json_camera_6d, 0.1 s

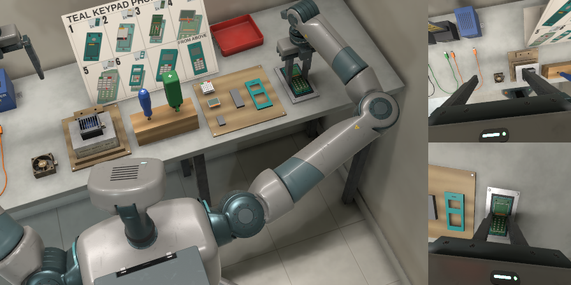R 260 -207 1642, 6 56 83, 95 -29 12, 42. L -531 -164 1389, 6 56 82, 95 -29 13, 128. Base. Camera 1286, -6 -56 -83
{"right": {"position": [0.260, -0.207, 1.642], "rotation": [-0.312, -0.777, 0.546, 0.948, -0.293, 0.125], "gripper": 0.042}, "left": {"position": [-0.531, -0.164, 1.389], "rotation": [-0.314, -0.773, 0.551, 0.947, -0.293, 0.128], "gripper": 0.128}, "base": [0.000, 0.000, 0.000]}

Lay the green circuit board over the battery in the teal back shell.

{"right": {"position": [0.260, -0.207, 1.643], "rotation": [-0.312, -0.776, 0.549, 0.948, -0.293, 0.125], "gripper": 0.057}, "left": {"position": [-0.530, -0.165, 1.389], "rotation": [-0.314, -0.774, 0.550, 0.947, -0.294, 0.128], "gripper": 0.128}, "base": [0.000, 0.000, 0.000]}
